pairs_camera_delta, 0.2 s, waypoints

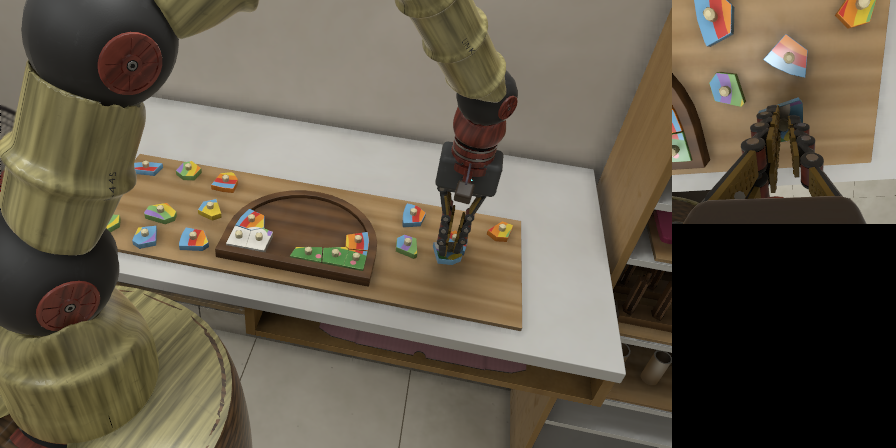R 194 28 1058, -5 74 67, 97 20 -14, 9. Base. Camera 792, 5 -74 -67

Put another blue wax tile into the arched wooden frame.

position x=-104 y=-28 z=-10 rotation rx=+1.1 ry=-18.2 rz=-15.9 grip=-9 | base forward=+0 left=-1 turn_left=+0.0
